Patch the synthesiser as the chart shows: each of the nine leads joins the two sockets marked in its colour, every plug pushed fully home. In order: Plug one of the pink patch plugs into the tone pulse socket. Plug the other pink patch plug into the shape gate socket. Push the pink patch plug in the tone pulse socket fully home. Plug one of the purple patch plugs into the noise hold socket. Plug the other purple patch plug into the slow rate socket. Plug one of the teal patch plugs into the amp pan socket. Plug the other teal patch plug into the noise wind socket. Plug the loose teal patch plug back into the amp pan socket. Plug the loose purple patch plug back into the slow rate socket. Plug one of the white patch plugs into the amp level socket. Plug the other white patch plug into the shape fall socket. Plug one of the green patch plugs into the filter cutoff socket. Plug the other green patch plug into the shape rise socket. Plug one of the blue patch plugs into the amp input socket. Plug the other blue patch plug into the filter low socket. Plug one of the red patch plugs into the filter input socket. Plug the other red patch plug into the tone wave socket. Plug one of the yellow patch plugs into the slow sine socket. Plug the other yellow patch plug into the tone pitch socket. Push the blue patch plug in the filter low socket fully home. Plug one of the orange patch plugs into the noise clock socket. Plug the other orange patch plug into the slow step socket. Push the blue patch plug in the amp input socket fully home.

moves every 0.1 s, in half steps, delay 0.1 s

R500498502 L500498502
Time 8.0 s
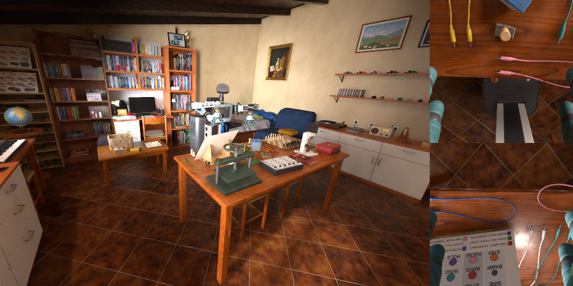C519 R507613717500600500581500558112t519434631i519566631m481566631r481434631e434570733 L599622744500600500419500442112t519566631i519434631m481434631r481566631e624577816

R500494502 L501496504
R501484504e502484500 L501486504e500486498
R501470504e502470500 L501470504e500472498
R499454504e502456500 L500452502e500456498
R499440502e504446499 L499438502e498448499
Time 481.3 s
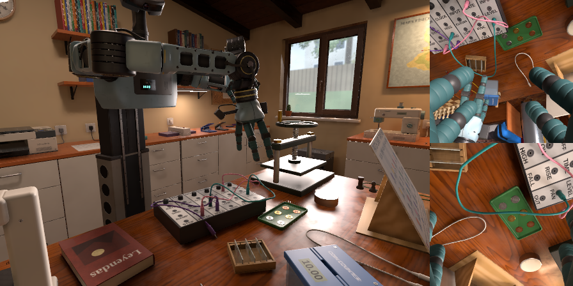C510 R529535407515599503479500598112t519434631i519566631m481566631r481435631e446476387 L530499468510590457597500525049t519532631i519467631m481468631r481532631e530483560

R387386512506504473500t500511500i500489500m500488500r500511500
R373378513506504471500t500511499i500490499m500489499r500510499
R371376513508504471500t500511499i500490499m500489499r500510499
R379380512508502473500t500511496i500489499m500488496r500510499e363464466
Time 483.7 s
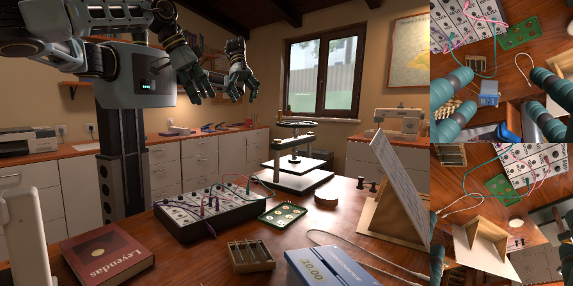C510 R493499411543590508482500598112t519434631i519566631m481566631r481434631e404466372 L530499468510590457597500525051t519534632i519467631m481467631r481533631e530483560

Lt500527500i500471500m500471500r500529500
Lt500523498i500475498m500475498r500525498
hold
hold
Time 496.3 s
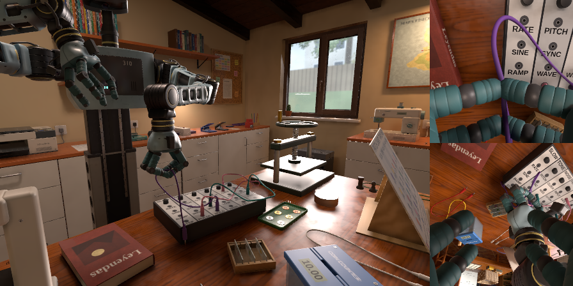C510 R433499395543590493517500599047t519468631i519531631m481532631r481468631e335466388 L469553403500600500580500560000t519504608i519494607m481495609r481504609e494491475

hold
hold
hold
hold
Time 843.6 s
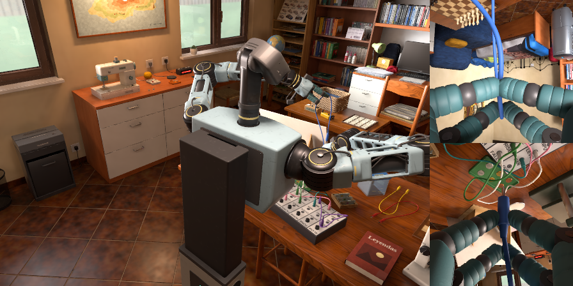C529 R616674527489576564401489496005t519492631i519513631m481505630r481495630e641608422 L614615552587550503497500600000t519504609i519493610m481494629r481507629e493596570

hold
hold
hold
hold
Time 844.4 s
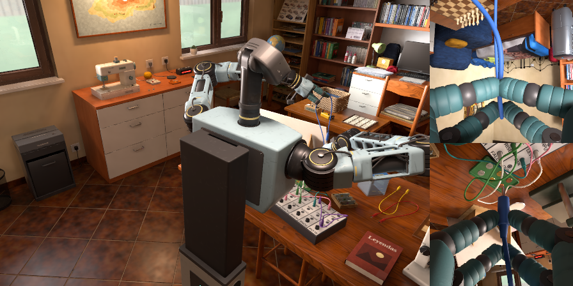C529 R616674527489576564401488496005t519492631i519513631m481505630r481495630e641608422 L614616552587550503497500600000t519504609i519493610m481494629r481507629e493596570

hold
R464514520502500498500 L472512497
R432530540503500494500 L445524496
R406544556503500492500 L423534496
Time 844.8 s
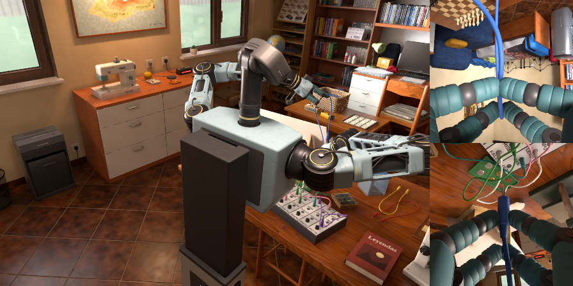C529 R614675528489576564401489496005t519492631i519513631m481505630r481495630e641608423 L613616551587550503497500600000t519504609i519493610m481494629r481507629e492597570

R394546564505502491500 L415538497
R392548564505502491500 L415540495
R394546564505502491500 L419540493
R396546562507500491500 L421540492
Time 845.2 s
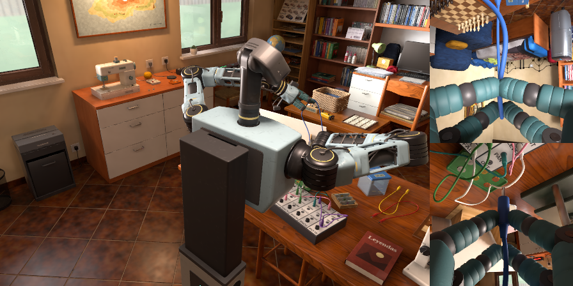C529 R597684539494576565400494497005t519492631i519513631m481505630r481495630e640613441 L599623551587549503496500600000t519504609i519493610m481494629r481507629e480601571

R402548557507500493500 L425542492
R418556545505500493500 L437552493
R441566533e460556563 L453564495e453530491
R468578518e470556539 L475576495e475526497
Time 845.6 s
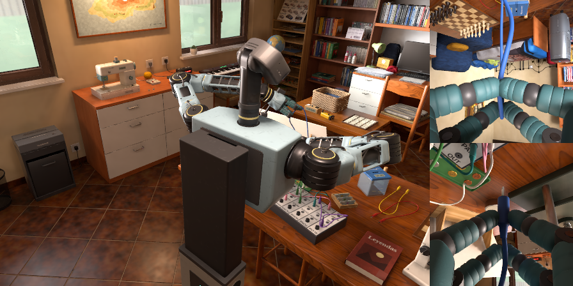C529 R582692549497574567400499497005t519492631i519513631m481505630r481495630e634623458 L587631550587549503496500600000t519504609i519493610m481494629r481507629e467607570

R487586505e478558520 L489584495
R498590498e481562510 L499590494
R499590494e482562504 L499590494
R499582494e482556502 L500582496
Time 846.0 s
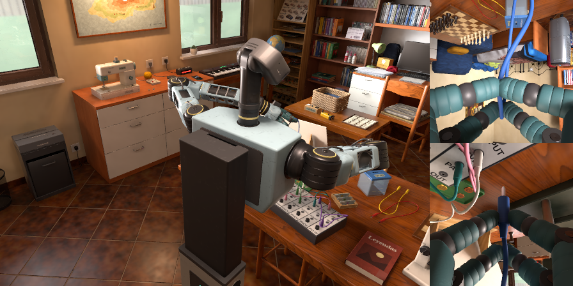C529 R579707551497574567400499497005t519492631i519513631m481505630r481495630e629632464 L585645550587550503497500600000t519504609i519493610m481494629r481507629e464612569

R499572494e484548500 L498570496
R499554494e488536499 L498552496
R501536494e492524499 L498536496
R501518494e496514498 L500520496
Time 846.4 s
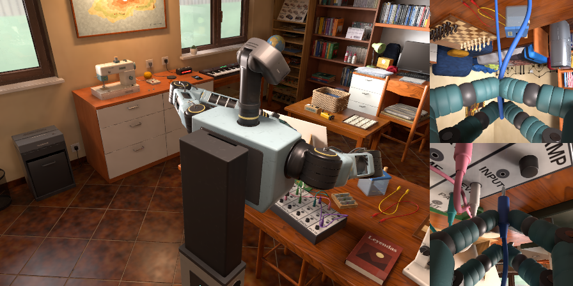C529 R579719550497574567400499497005t519492631i519513631m481505630r481495630e627641464 L585656550587550503497500600000t519504609i519493610m481494629r481507629e465617570

Re498506500
R500502496
hold
hold
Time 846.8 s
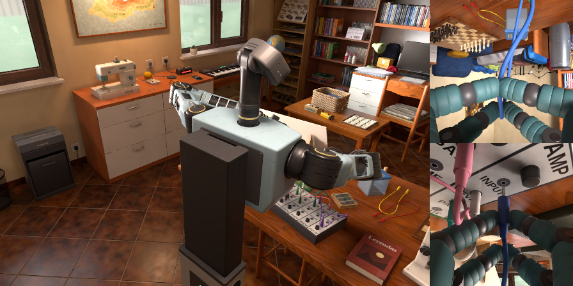C529 R579720550497574567400499497005t519492631i519513631m481505630r481495630e626642463 L585658550587550503497500600000t519504609i519493610m481494629r481507629e465618570

hold
hold
hold
L502498496
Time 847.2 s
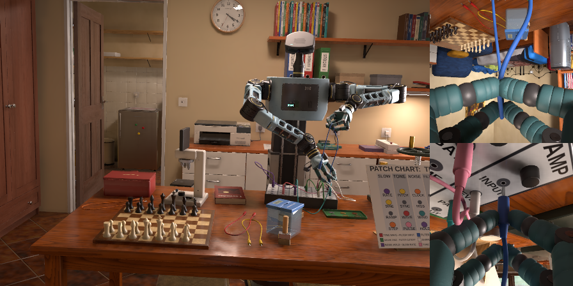C509 R637610725550574455568499574005t519492631i519513631m481505630r481495630e543532752 L633548720441550436574500433000t519504609i519493610m481494629r481507629e732508792

hold
hold
L497498503
hold
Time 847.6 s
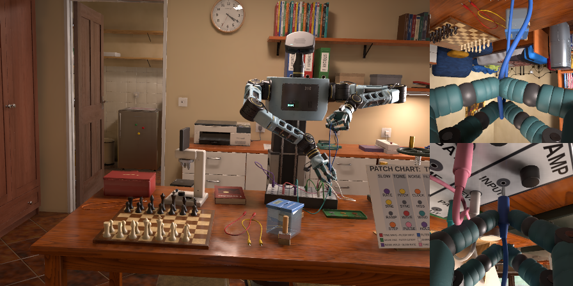C509 R637610725550574455568499574005t519492631i519513631m481505630r481495630e543532752 L633548720441550436574500433000t519504609i519493610m481494629r481507629e731508792

hold
hold
hold
hold
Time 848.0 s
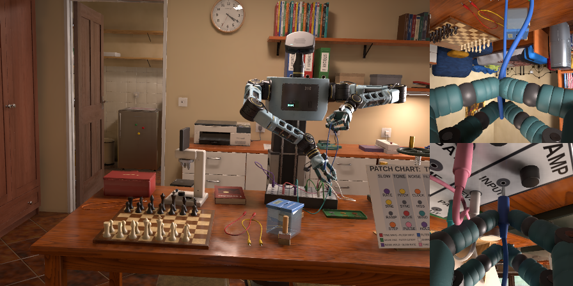C509 R637610725550574455568499574005t519492631i519513631m481505630r481495630e543532752 L633547721441550436574500433000t519504609i519493610m481494629r481507629e731508792

hold
hold
hold
hold
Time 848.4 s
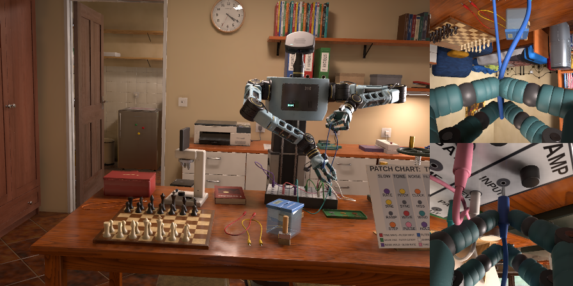C509 R637610725550574455568499574005t519492631i519513631m481505630r481495630e543532752 L633547721441550436574500433000t519504609i519493610m481494629r481507629e732508792

hold
hold
hold
hold
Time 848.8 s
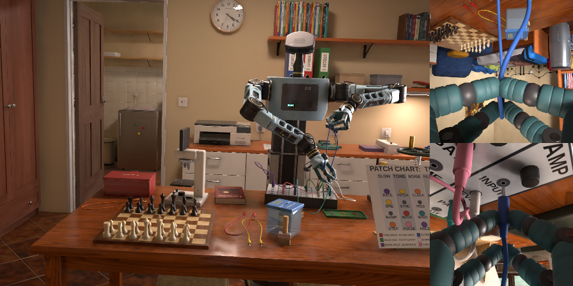C509 R637610725550574455568499574005t519492631i519513631m481505630r481495630e543532752 L633547721441550436574500433000t519504609i519493610m481494629r481507629e732508792

hold
hold
hold
hold
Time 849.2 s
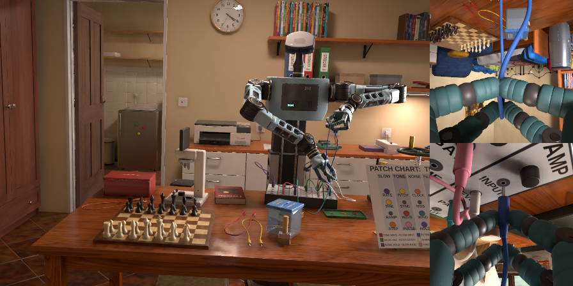C509 R637610725550574455568499574005t519492631i519513631m481505630r481495630e543532752 L633547721441550436574500433000t519504609i519493610m481494629r481507629e732508792

R502500501500500503500 L497500503
R503502500502498507500 L497502503
R503504500 L499506502
R502506501 L499506502
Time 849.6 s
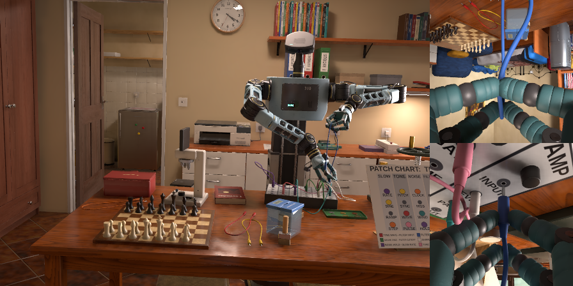C509 R637610725548575456567500574005t519492631i519513631m481505630r481495630e544531751 L633548721441550436574500433000t519504609i519493610m481494629r481507629e732508792

R499508502 L499508502
R499510502 L497510503
R499510502 L497512503
R499510502 L497512503
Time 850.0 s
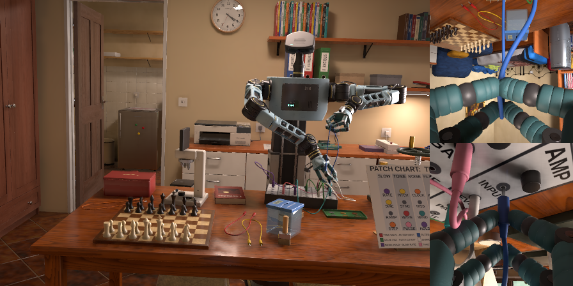C509 R638612724548576456567501574005t519492631i519513631m481505630r481495630e545531751 L633549720441550436574500433000t519504609i519493610m481494629r481507629e731509792

R497508503
hold
hold
R499504502
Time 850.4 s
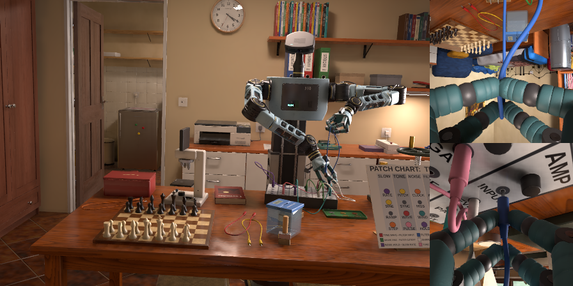C509 R638612725548576456567501574005t518492631i519513631m481505630r481495630e545532751 L633551721441550436574500433000t519504609i519493610m481494629r481507629e731509792

hold
hold
Rt500523487i500467479m500471479r500529479 L499500502
R497506500t500527482i500461472m500466472r500534472 L499502502
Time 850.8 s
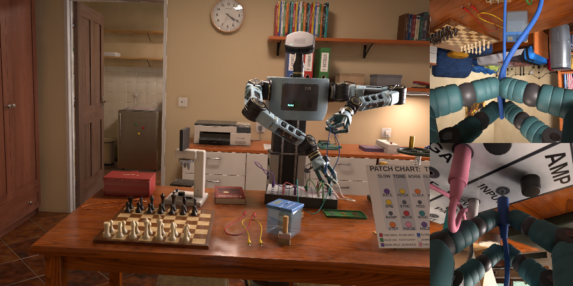C509 R638613725548576456567501574005t518492631i519513631m481505630r481495630e545532751 L633551721441550436574500433000t519504609i519493610m481494629r481507629e731509792

R497508500m500465472r500535472 L499504502
R497512500 L499506502
R499512502 L497508500
R497516500 L496506502
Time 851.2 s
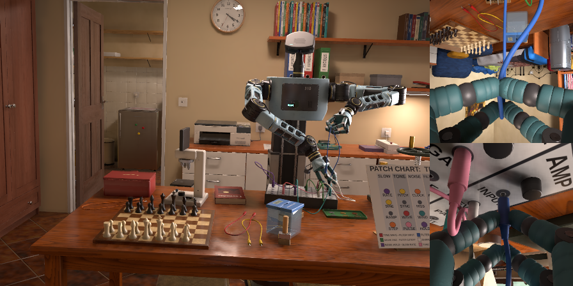C509 R638614724548576456567501574004t518493630i519513631m481505630r481495630e545533752 L633552721441550436574500433000t519504609i519493610m481494629r481507629e731510792

R497520500
R497522500 L499502502
hold
R500514500
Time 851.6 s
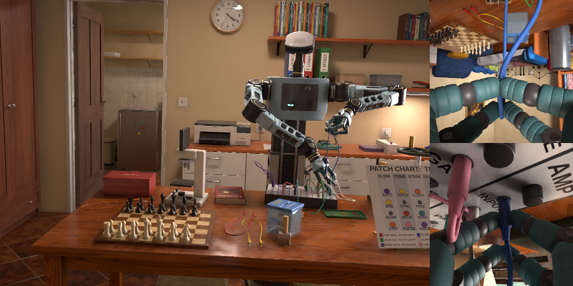C509 R638615724548576456567501574003t518493629i519513631m481505630r481495630e546534752 L633552721441550436574500433000t519504609i519493610m481494629r481507629e731510791

hold
hold
hold
hold
hold
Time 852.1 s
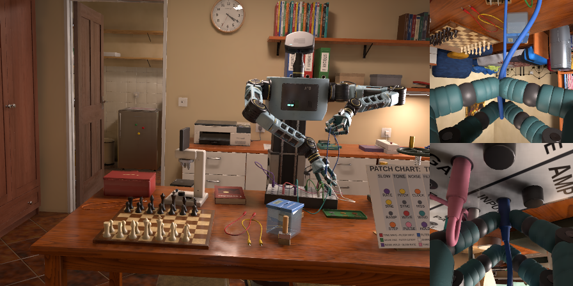C509 R638615724548576456567501574003t518493629i519513631m481505630r481495630e546534752 L633552721441550436574500433000t519504609i519493610m481494629r481507629e731510791

L498500499
L500500497
hold
hold
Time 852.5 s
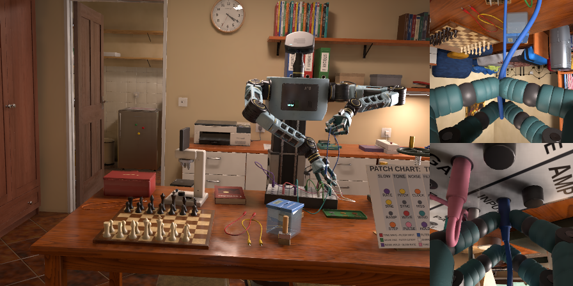C509 R638615724548576456567501574003t518493629i519513631m481505630r481495630e546534752 L633553721441550436574500433000t519504609i519493610m481494629r481507629e731510791

hold
R499506502
R499502502
R499498502
R499494502
hold
